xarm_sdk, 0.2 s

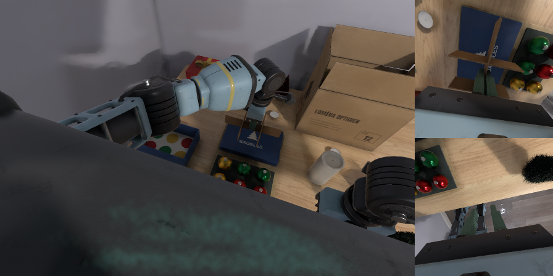R 275 -187 949, 0 -1 -100, 0 -100 1, 30. L 552 35 883, 1 0 -100, -100 -1 -1, 2. Base. Head 21 54. Camera 82 25 1430, 54 21 -81, 35 -94 0
right.set_servo_cartesian([274.6, -186.8, 949.0, 179.7, 0.2, 0.1])
right.set_gripper_position(232)
left.set_servo_cartesian([552.3, 35.0, 883.4, -179.6, 0.0, -89.6])
left.set_gripper_position(17)
base.move(0.0, 0.0, 0.0)
head.move(20.7, 54.5)

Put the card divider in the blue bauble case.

right.set_servo_cartesian([274.7, -186.5, 948.7, 179.7, 0.2, 0.0])
left.set_servo_cartesian([540.7, 65.9, 888.4, -179.8, -0.1, -89.5])
left.set_gripper_position(23)
base.move(-0.2, -0.1, 0.0)
head.move(20.7, 54.6)
